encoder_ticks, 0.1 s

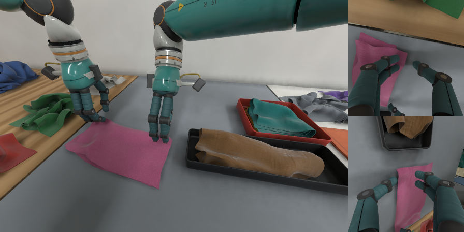R joints 85 3 -73 44 -82 96 56, 396 87 33, -46 -2 -89, -89 -2 46, 37, tips 0 -28 145, 12 27 146, -12 27 146. L joints 80 72 -90 108 -97 64 64, 432 284 36, 5 0 -100, 99 16 5, 27, tips 0 23 146, 12 -22 146, -12 -21 146. Torso joints 481. Base. Head 12 38. Camera 193 18 249, 77 16 -62, 21 -98 0
3015,2082,1218,2553,1118,3141,2680,37,0,-28,145,12,27,146,-12,27,146,2954,2868,1029,3277,944,2774,2780,27,0,23,146,12,-22,146,-12,-21,146,481,0,0,2048,2185,2481

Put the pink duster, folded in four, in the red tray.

3015,2084,1218,2557,1116,3138,2681,37,0,-28,146,12,27,146,-12,27,146,2954,2868,1029,3277,944,2774,2781,28,0,24,146,12,-22,146,-12,-21,146,481,0,0,2048,2186,2481
